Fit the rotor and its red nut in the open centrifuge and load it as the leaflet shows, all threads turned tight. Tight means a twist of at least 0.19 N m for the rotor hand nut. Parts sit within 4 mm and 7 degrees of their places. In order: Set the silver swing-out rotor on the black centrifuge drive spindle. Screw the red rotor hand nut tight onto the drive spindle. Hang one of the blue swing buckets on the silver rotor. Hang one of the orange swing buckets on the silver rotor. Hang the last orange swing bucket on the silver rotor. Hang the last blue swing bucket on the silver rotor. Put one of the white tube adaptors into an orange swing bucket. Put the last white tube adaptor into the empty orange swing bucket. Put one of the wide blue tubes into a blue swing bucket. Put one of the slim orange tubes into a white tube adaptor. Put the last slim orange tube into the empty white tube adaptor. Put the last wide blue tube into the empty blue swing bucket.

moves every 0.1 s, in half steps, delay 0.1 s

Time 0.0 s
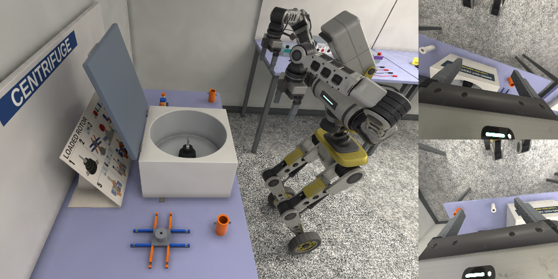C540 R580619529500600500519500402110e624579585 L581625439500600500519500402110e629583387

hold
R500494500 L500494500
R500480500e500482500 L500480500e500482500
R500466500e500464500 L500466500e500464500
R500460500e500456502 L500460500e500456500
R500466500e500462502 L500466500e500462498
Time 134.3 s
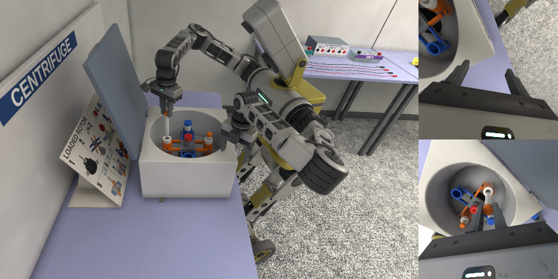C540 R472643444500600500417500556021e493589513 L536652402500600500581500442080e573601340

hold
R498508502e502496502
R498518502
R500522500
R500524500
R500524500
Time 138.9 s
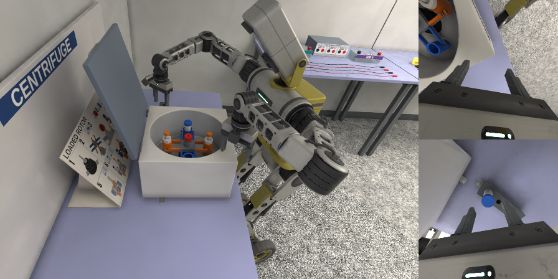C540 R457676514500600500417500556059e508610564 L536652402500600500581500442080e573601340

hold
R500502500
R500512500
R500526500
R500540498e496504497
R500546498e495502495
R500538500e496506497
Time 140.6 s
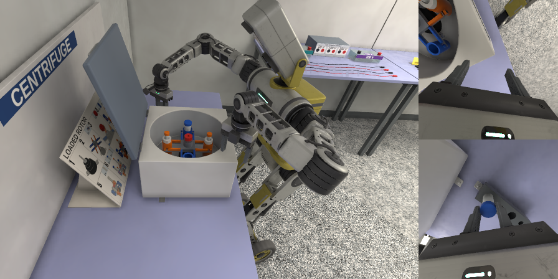C540 R457687514500600500417500556034e506613563 L536652402500600500581500442080e573601340

R500444498
R500418498
R501398494
R504394491
R508396481e502462490
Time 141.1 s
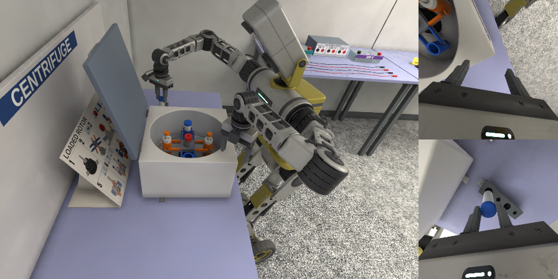C540 R457667513500600500417500556034e508609564 L536652402500600500581500442080e573601340

R513398472e497458483
R517402461e494460479
R521408451e491458472
R525416442e490456466
R529424430e487456459
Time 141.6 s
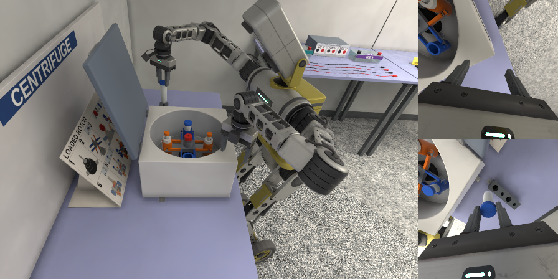C540 R462641503500600500417500556034e507598559 L536652402500600500581500442080e573601340

R533440421e484458452
R536456413e486460446
R540472406e484466442
R541486402e483470438
R541500402e483474436
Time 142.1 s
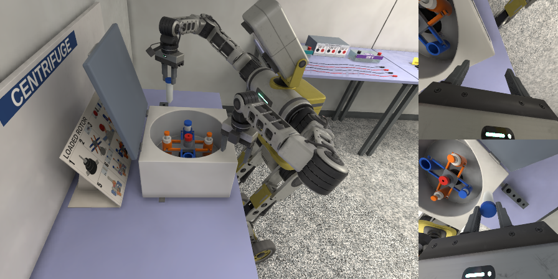C540 R472628478500600501417500556034e502585542 L536652402500600500581500442080e573601340

R543510402e484478432
R543516402e485484430
R542520404e487488426
R540526406e490492423
R540530406e493496419
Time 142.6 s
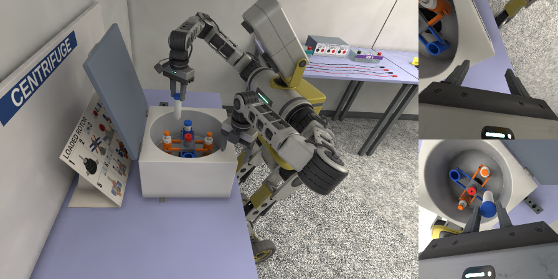C540 R483632454500600501417500556034e499581526 L536652402500600500581500442080e573601340

R540532406e495500418
R540536408e497504416
R536540413e500508421
R532544425
R524542446
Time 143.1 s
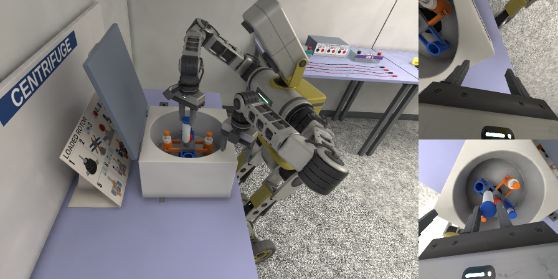C540 R493642429500600501417500556034e498582503 L536652402500600500581500442080e573600340

R514536470
R504522489
R500510498
hold
hold
